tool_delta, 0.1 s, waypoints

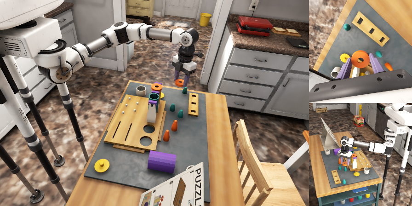R 167 521 773, 0 100 0, 64 0 -77, 50. Base. Camera 672, 4 66 75, 100 -7 0

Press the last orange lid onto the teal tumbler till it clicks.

R457505470501500477490 B500500500
